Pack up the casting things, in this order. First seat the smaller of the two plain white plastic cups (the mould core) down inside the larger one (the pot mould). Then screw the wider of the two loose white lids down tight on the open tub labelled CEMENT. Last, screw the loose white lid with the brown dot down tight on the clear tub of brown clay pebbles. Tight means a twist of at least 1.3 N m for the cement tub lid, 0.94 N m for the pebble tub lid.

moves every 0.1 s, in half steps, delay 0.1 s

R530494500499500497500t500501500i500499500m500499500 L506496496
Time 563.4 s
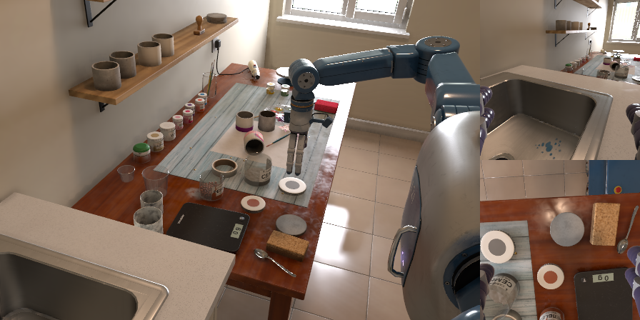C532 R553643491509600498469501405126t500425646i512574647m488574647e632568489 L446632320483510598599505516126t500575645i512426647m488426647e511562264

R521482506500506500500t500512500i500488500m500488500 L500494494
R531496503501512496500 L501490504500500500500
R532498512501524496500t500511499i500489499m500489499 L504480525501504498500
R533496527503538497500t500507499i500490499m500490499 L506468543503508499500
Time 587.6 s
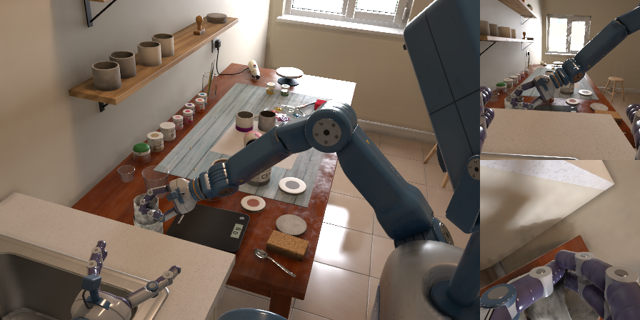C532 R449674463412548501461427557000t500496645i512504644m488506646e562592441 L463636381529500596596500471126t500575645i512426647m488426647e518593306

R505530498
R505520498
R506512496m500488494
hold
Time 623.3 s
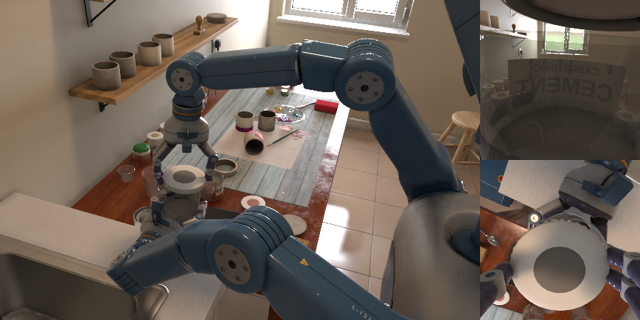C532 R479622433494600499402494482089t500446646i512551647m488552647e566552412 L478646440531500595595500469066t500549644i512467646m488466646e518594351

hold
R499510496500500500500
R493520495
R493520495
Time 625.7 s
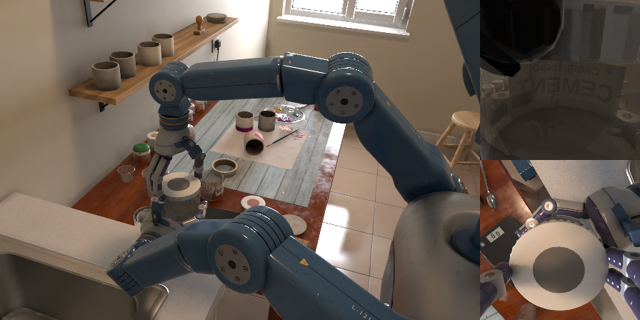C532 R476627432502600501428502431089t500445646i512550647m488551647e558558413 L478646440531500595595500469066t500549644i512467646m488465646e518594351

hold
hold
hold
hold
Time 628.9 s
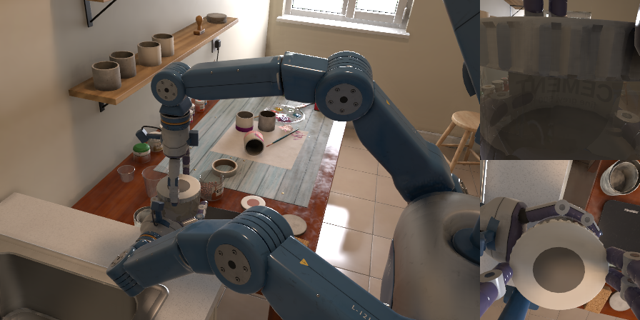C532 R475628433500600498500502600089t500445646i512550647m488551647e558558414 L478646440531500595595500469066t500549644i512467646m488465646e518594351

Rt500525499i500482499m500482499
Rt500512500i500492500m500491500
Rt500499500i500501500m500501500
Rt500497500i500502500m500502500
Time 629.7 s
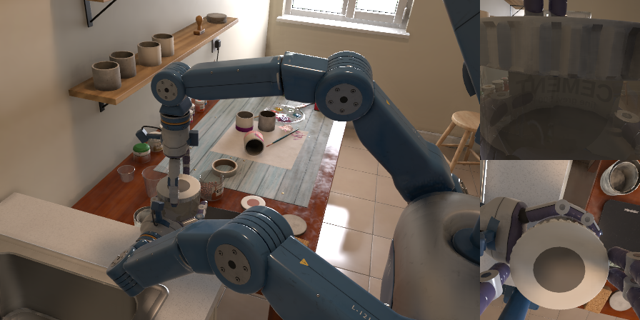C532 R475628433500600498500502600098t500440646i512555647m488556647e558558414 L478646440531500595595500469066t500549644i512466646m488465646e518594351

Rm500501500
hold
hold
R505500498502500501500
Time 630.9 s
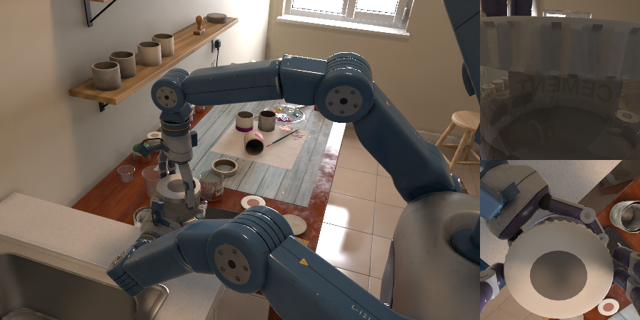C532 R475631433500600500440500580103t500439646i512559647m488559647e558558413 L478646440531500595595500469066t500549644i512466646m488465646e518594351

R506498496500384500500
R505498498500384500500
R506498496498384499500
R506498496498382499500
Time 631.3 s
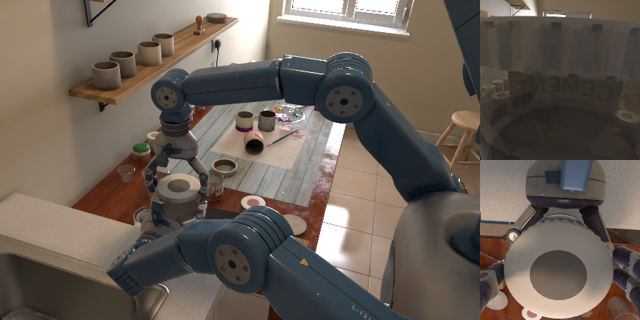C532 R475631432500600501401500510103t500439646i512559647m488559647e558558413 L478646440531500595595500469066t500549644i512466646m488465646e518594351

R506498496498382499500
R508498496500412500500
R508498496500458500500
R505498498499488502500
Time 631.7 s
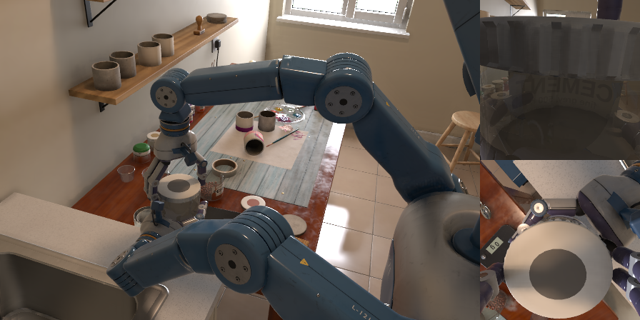C532 R475631432500600500421500439103t500439646i512559647m488559647e558558413 L478646440531500595595500469066t500549644i512466646m488465646e518594351

R505498498
hold
hold
hold
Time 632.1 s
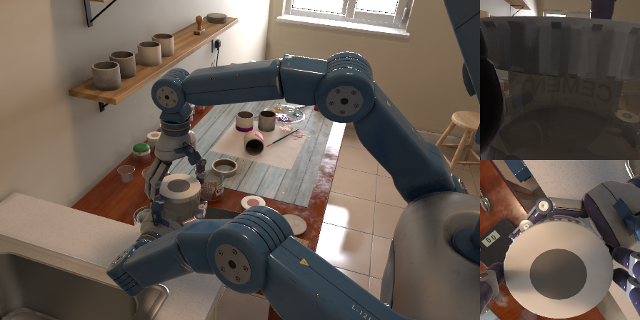C532 R475631432500600500424500434103t500439646i512559647m488559647e558558413 L478646440531500595595500469066t500549644i512466646m488465646e518594351

hold
hold
hold
hold
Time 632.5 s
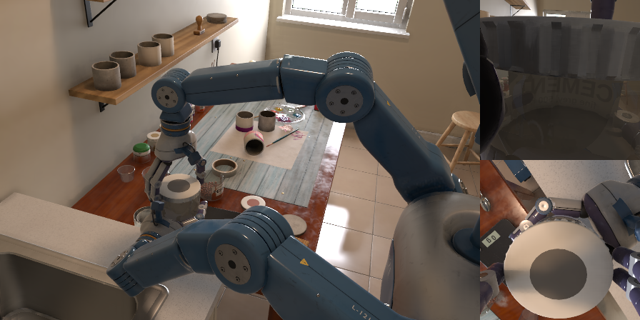C532 R475631432500600500424500435103t500439646i512559647m488559647e558558413 L478646440531500595595500469066t500549644i512466646m488465646e518594351

hold
hold
hold
hold
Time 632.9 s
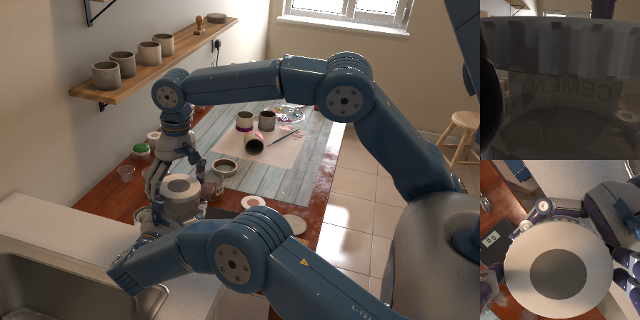C532 R475631432500600500424500435103t500439646i512559647m488559647e558558413 L478646440531500595595500469066t500549644i512466646m488465646e518594351

hold
hold
hold
hold
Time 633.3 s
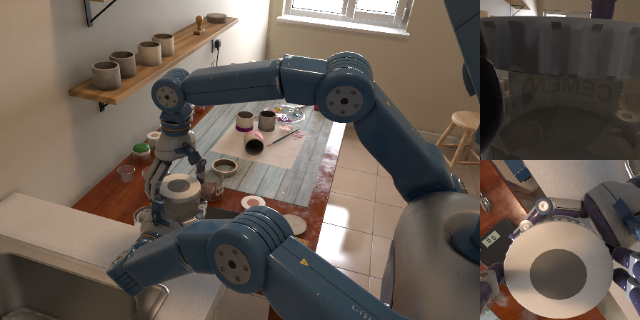C532 R475631432500600500424500435103t500439646i512559647m488559647e558558413 L478646440531500595595500469066t500549644i512466646m488465646e518594351

hold
R508498496499500502500t500511500i500490500m500490500
R508498496499500504500t500512500i500488500m500489500
Rt500511500i500488500m500489500
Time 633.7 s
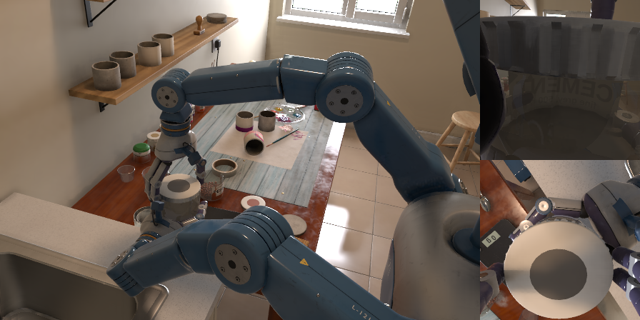C532 R475631432500600500424499435099t500441646i512557647m488558647e559558413 L478646440531500595595500469066t500549644i512466646m488465646e518594351

Rt500497500i500499500m500501500
R504498495499506502500t500507501i500494501m500494501
R504498495499514502500t500518500i500486500m500487500
R506498496500530500500t500528499i500481499m500481499
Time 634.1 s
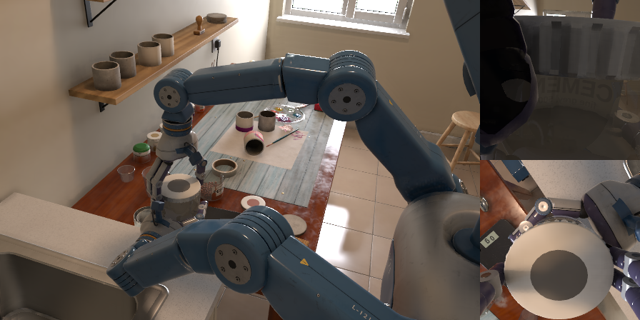C532 R476631432498600499423498436093t500443646i512552647m488552647e559557413 L478646440531500595595500469066t500549644i512466646m488465646e518594351

R505498498500550500500i500482499m500483499
R505498498499568502500t500529498i500479499m500480499
R505496498497582501500i500480499
R505496498497588501500
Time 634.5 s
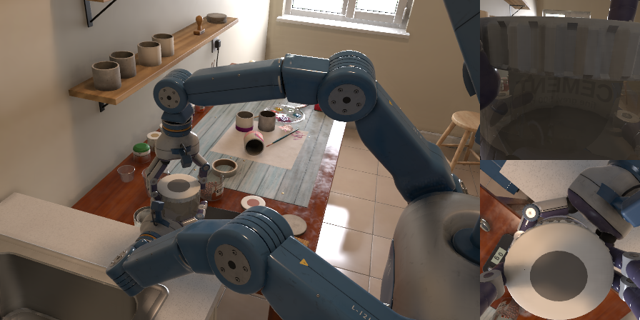C532 R475631432498600500407498464088t500445645i512550647m488550647e559557413 L478646440531500595595500469066t500549644i512466646m488465646e518594351

R505496498497590501500m500480499
R505496498499588502500
R505496498499586502500
R505496498499576502500
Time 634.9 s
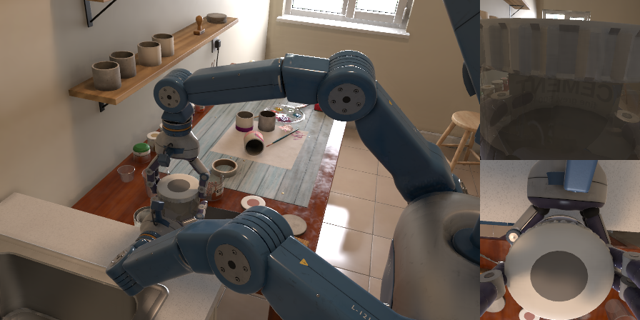C532 R475631432498600499404499527088t500445645i512550647m488550647e559557413 L478646440532500595595501468066t500549644i512467646m488465646e518594351

R507496498499566502500
R505496498499554502500
R505496498500544500500
R507496498500530500500
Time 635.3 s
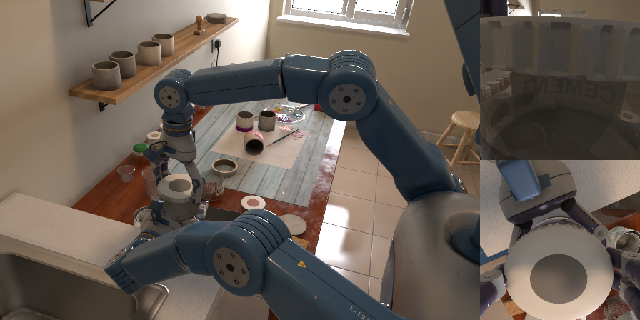C532 R475631432498600499424499565087t500445645i512548647m488550647e559557413 L478646440535500594594500465066t500550644i512468646m488467646e518595351

hold
hold
hold
hold
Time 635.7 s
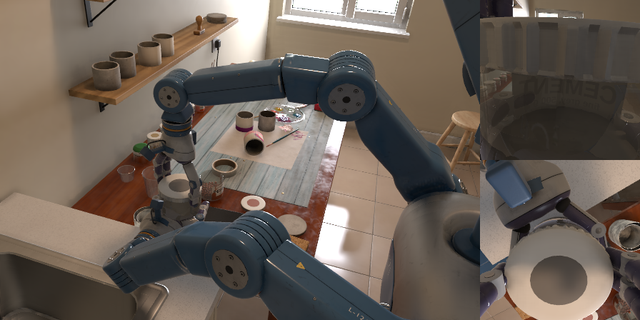C532 R475631432498600499430500572087t500445645i512548647m488550647e559557413 L479646440536500593593500464066t500550644i512468646m488467646e518596350

hold
hold
hold
hold
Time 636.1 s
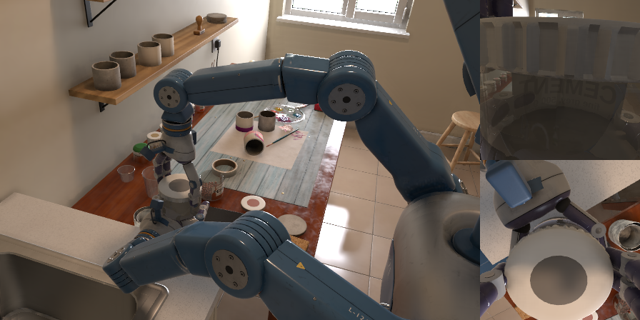C532 R475631432498600499430500571087t500445645i512548647m488550647e559557413 L479646440536500593593500464066t500550644i512468646m488467646e518596350

R506496500502522501500
R506496500500532500500
R506496500500528500500
hold
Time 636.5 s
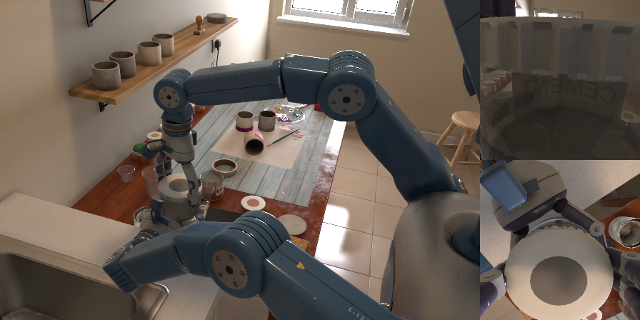C532 R475631432498600499435500576087t500445645i512548647m488550647e559557413 L479645440537500593593500463066t500550644i512468646m488467646e518596350

hold
hold
hold
hold
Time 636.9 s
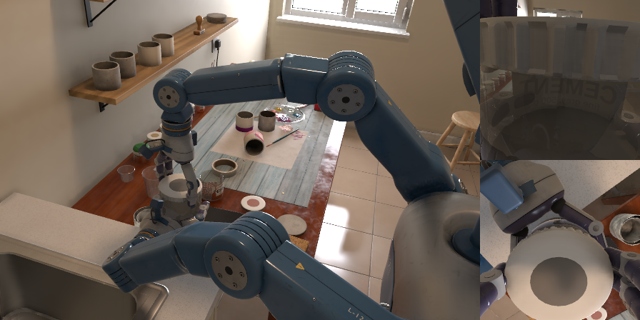C532 R475631432498600499437500578087t500445645i512548647m488550647e559557413 L479645440537500593593500463066t500550644i512468646m488467646e517596350

hold
hold
hold
hold
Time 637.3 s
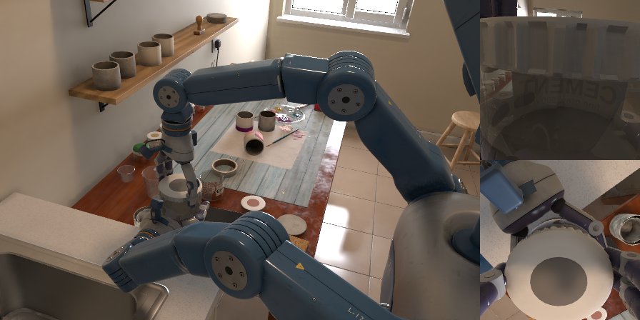C532 R475631432498600499437500578087t500445645i512548647m488550647e559557413 L479646440537500593593500463066t500550644i512468646m488467646e517596350

hold
hold
hold
hold
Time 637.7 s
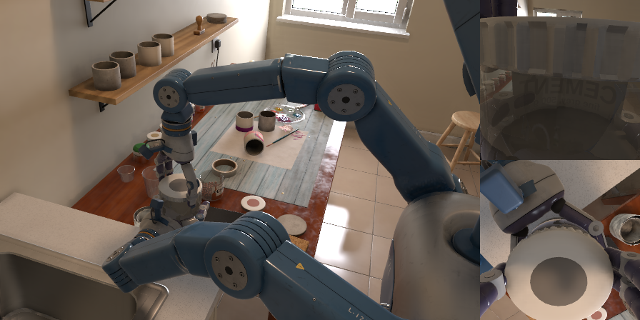C532 R475631432498600499437500578087t500445645i512548647m488550647e559557413 L479646440537500593593500463066t500550644i512468646m488467646e517596350

Lt500475499i500517497m500518497
Lt500490503i500500502m500501502
Lt500504503i500478502m500479502
Lt500513502i500469500m500470500
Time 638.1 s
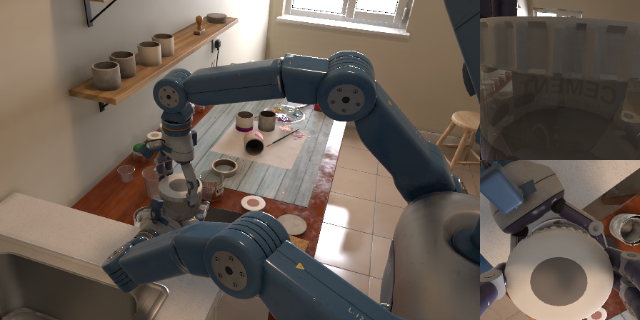C532 R475631432498600499437500578087t500445645i512548647m488550647e559557413 L479646440537500593593500463068t500551644i512467647m488466647e517596350

Lt500512500i500470497m500471497
Lt500511498i500483497m500483497
Lt500509498i500495499m500495499
hold
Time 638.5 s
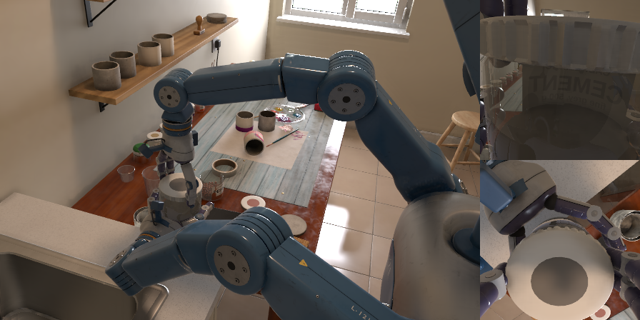C532 R475631432498600499441500581087t500446645i512548647m488551647e559557413 L478646440532500595595500468112t500565645i512436646m488435646e518594351

Lt500501500
Lt500497501
Lt500496501
Lt500497501
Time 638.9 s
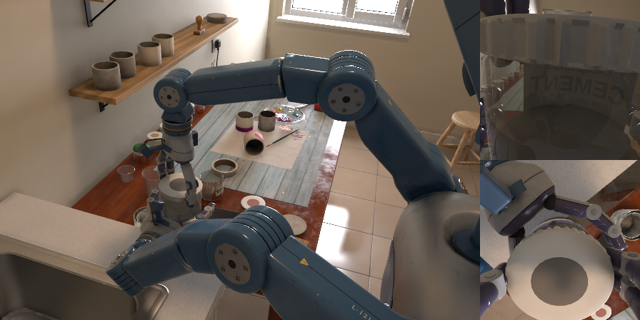C532 R475631432498600499442500581087t500446645i512548647m488551647e559557413 L478646440531500595595500469115t500568645i512436647m488436646e518594351

Lt500498500
Lt500498500
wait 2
R507498498
R509498503
R511496510
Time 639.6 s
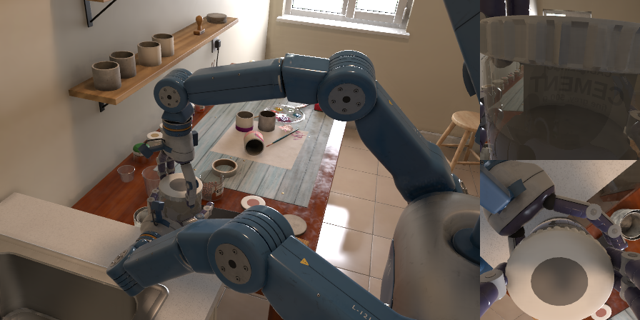C532 R476631433498600499442500581087t500446645i512548647m488551647e559557413 L478646440531500595595500469111t500564645i512436647m488436646e519594351

R514496520 Lt500501500
R517496534499502502500
R523498549500506500500
R526498563500510500500
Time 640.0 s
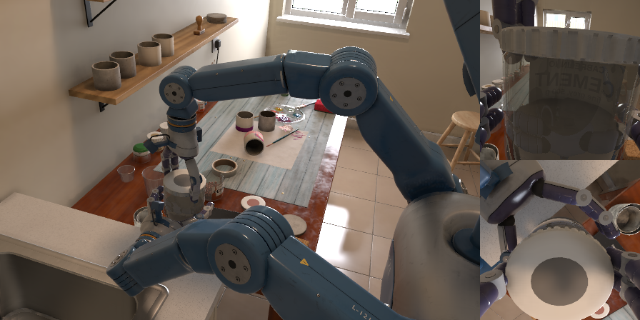C532 R478631438498600499442500582087t500446645i512548647m488551647e560556416 L478646440531500595595500469112t500565645i512436647m488436646e519594351

R531502577502514501500
R538504588502520501500
R544510595500526500500
R550514595501532498500
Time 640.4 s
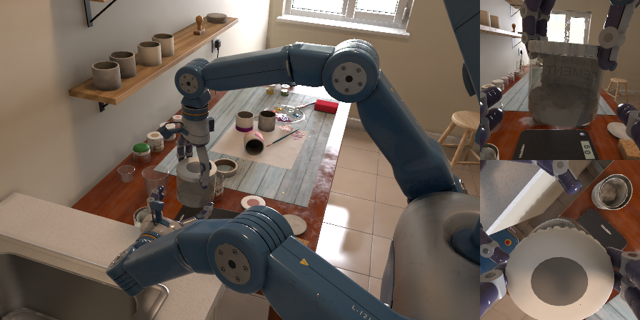C532 R483632455498600499453500588087t500446645i512548647m488551647e564555427 L478646440531500595595500469112t500565645i512436647m488436646e519594351

R555520595501536498500
R557522595503538499500
R559526594503538499500
R562526593501538498500
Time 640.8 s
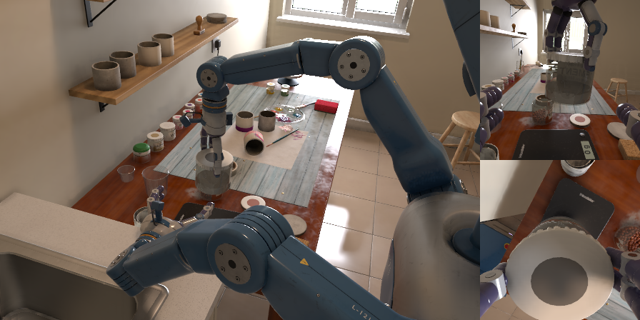C532 R494637475498600499476501597087t500446645i512548647m488551647e571556441 L478646440531500595595500469112t500565645i512436647m488436646e519594351

R562526593501540498500
R564526594501540496500
R563526591503540497500
R564526592503540497500
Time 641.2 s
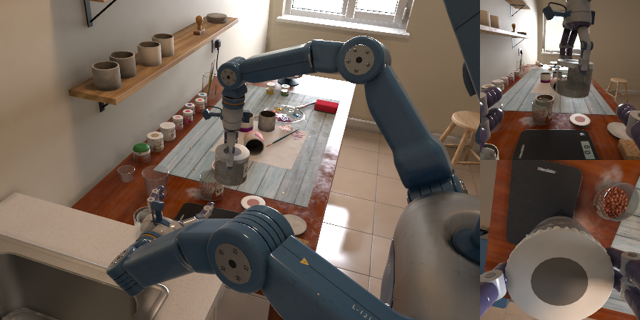C532 R505644494499600498503502600087t500446645i512548647m488551647e578560456 L478646440531500595595500469112t500565645i512436647m488436646e519594351

R564526592501540498500
R566526592501540498500
R566526592501540498500
R565526590501538496500
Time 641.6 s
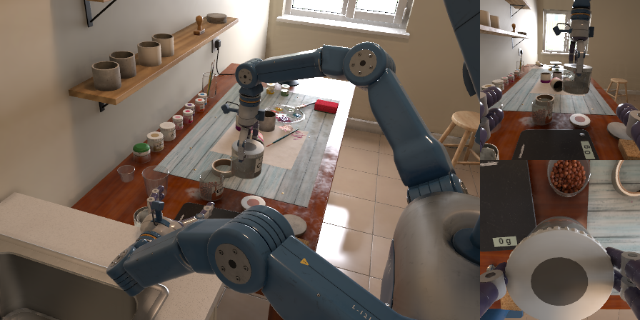C532 R517650514499600498531502595087t500446645i512548647m488551647e586567468 L478646440531500595595500469112t500565645i512436647m488436646e519594351

R562528587501538496500
R557534583503536497500
R548546573503530499500
R538562561501526498500
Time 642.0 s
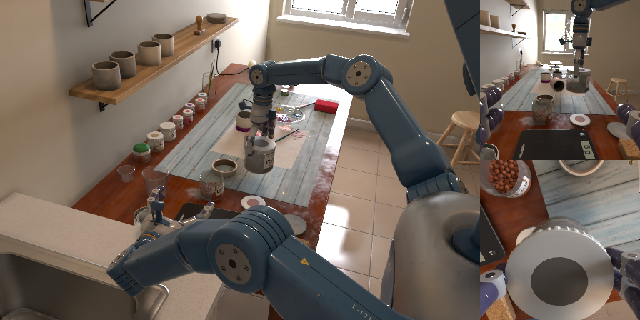C532 R527658532500600498554502584087t500446645i512548647m488551647e588577476 L478646440531500595595500469112t500565645i512436647m488436646e519594351

R523574547501520498500
R514578533503512499500
R510572519503508499500
R511558506
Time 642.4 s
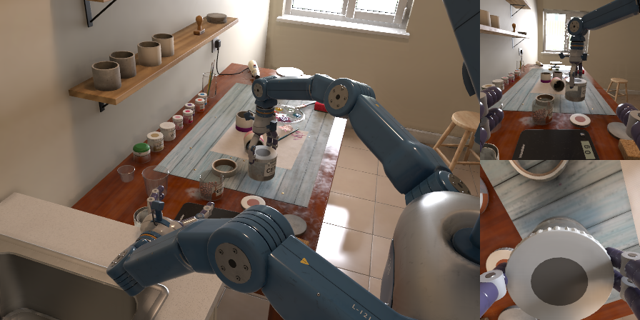C532 R530674542501600497564502577087t500446645i512548647m488551647e582592480 L478646440531500595595500469112t500565645i512436647m488436646e519594351

R511540498
R512524491502502501500
R510510489
R513502488
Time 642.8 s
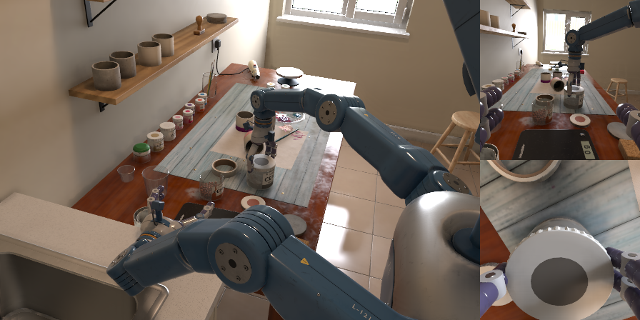C532 R530683544501600497565501576087t500446645i512548647m488551647e578602480 L478646440531500595595500469112t500565645i512436647m488436646e519594351

Ri500482499m500478499
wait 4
L506496500
hold
hold
Rt500521499i500486499m500482499
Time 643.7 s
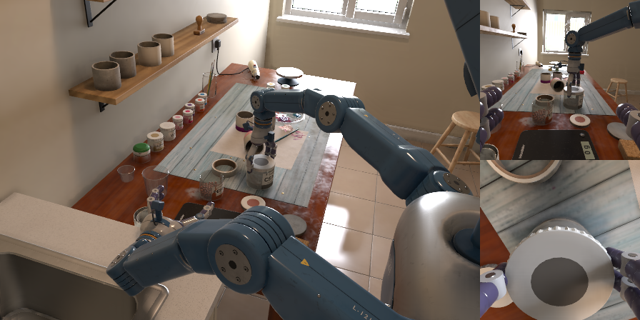C532 R530683544501600498565501576088t500445645i512549646m488551646e577602480 L478646440531500595595500469112t500565645i512436647m488436646e518594351

Rt500508500i500494500m500493500
Rt500499500i500501500m500501500
Rt500497500i500503500m500503500
Rt500496500i500505500m500505500
Rt500490500i500512500m500511500
Rt500493500m500508500
Rt500497500i500507500m500504500
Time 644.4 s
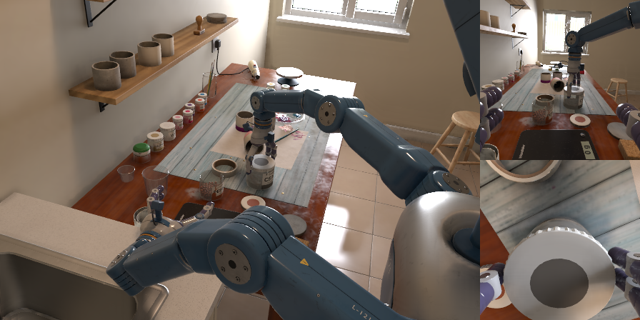C532 R530684544501600497565501576103t500438645i512557647m488559647e577602480 L478646440531500595595500469112t500565645i512436647m488436646e518594351

hold
R513494488
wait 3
R515488488 Lt500495500i500505500m500506500
R515480488
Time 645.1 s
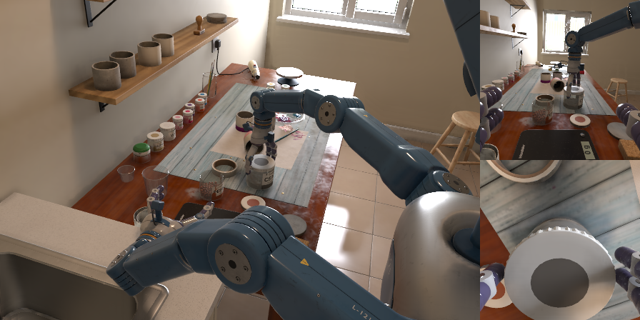C532 R530683544501600498565501576107t500437645i512561647m488561647e577602480 L478646440531500595595500469112t500565645i512436647m488436646e518594351

R515468488
R513458488 Lt500498500i500504500m500503500
R509450486503502503500 Lt500498500
R502450484507504505500 Lt500501500i500501500
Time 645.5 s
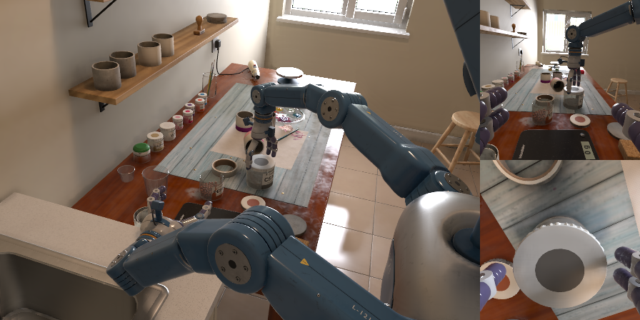C532 R530677544501600498565501576107t500437645i512561647m488561647e578599480 L478646440531500595595500469101t500560645i512441647m488442646e518594351

R489458477512506509500 Lt500496501i500504501m500505501
R477468470515508512500 Lt500499500i500501500m500501500
R462480463520512516500 Lt500495501i500504501m500504501
R452490457523514519500 Lt500500499i500499500m500499500
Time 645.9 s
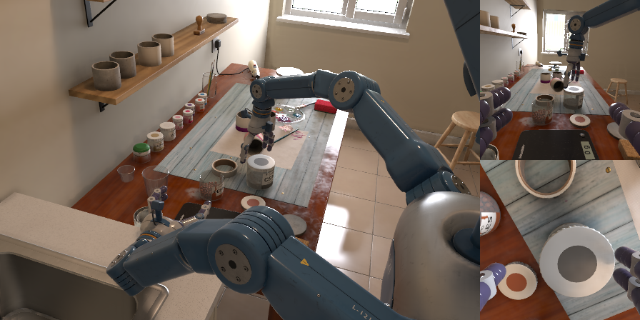C532 R524670540494600506568500574107t500437645i512561647m488561647e583588479 L478646440531500595595500469096t500558646i512444647m488444647e518594351

R447498453524512522500 Lt500501500
R443500452525512524500 Li500498499
R445500452523514523500 Lt500501500
R445500452523514523500 Lm500499500
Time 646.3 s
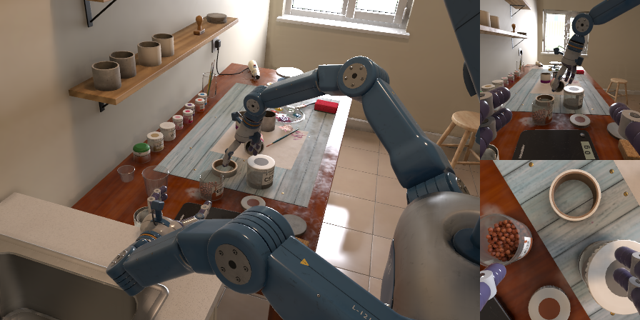C532 R510670532480595525574498567107t500437645i512561647m488561647e586578476 L478646440531500595595500469097t500558646i512443647m488444647e518594351

R446504455520510520500
R448510456517508517500
R459514462512506513500
R469516469507506509500
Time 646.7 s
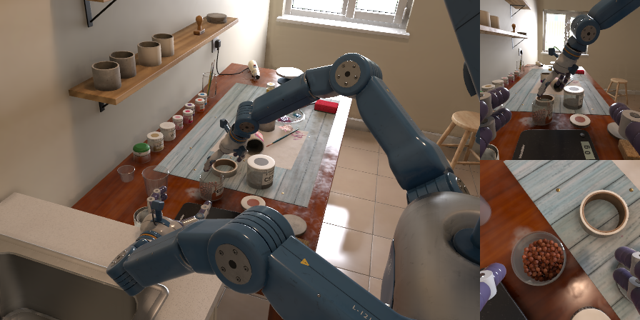C532 R497671524470587539579499562107t500437645i512561647m488561647e579574469 L478646440531500595595500469098t500558646i512443646m488443647e518594351

R480512478
R493510485
R503504491502500501500
hold
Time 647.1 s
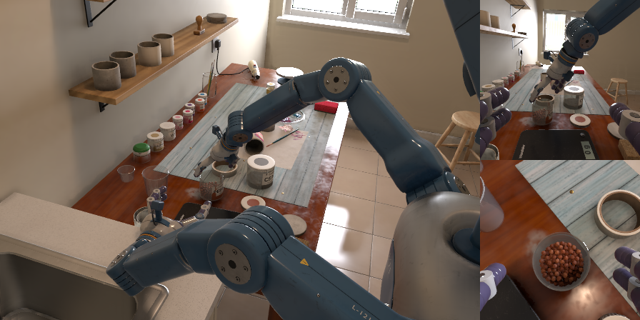C532 R491674520469585541580500560107t500437645i512561647m488561647e573575465 L478646440531500595595500469098t500558646i512443646m488443647e519594351

hold
R511498498
hold
R509498499
hold
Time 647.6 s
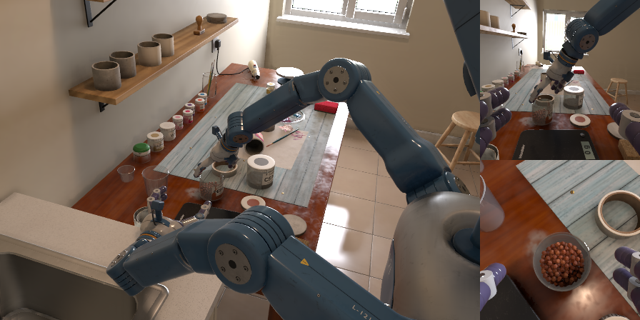C532 R491674520468585542580500561107t500437645i512561647m488561647e572575465 L478646440531500595595500469098t500558646i512443646m488443647e519594351

hold
R511498498
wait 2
R511504500t500504500i500498500m500498500
R510512502t500512501i500492501m500492501
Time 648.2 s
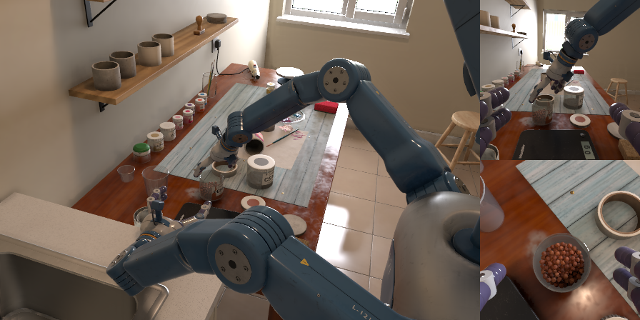C532 R491674520468585542580500561107t500437645i512561647m488561647e572575465 L478646440531500595595500469098t500558646i512443646m488443647e518594351

R508520501t500504501i500497501m500497501
R508528503t500512501i500490501m500490501
R508536503t500499500i500498500m500499500
R508540503t500508500i500492500m500492500
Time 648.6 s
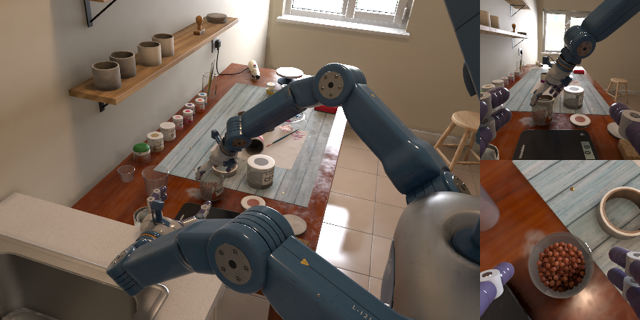C532 R491679522468585542580500561090t500448646i512554648m488554648e570578465 L478646440531500595595500469098t500558646i512443646m488443647e519594351

R506536502t500494499i500504499m500504499
R506532500
R509522499t500493499
R511512498
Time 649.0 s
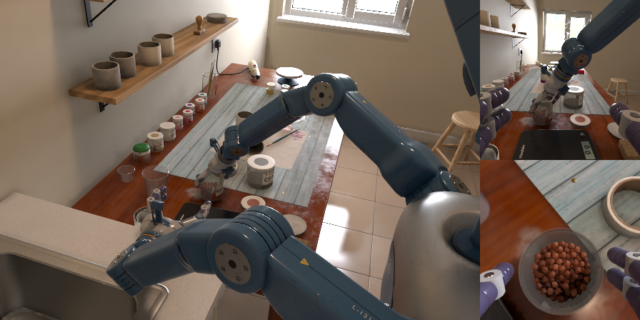C532 R489687523469585542580500561094t500444646i512555647m488555647e566583466 L478646440531500595595500469098t500558646i512443646m488443647e519594351

R512504496
hold
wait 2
R512496496502502501500t500514500i500488500m500488500
hold
